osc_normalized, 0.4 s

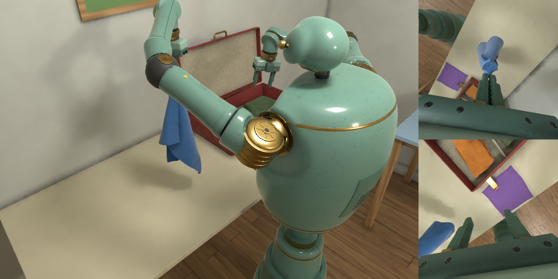R 464 -295 410, 10 11 -99, -50 -85 -14, 62. L 518 141 587, 0 1 -100, 93 37 0, 3. Base. Camera -373 741 1037, 63 -53 -57, -67 -74 -4

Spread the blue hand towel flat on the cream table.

[0.005, 0.032, -0.031, 0.071, -0.011, 0.199, -0.19, -0.013, -0.007, 0.000, -0.004, -0.001, -0.317, 1.00, 0.000, 0.000, 0.000]
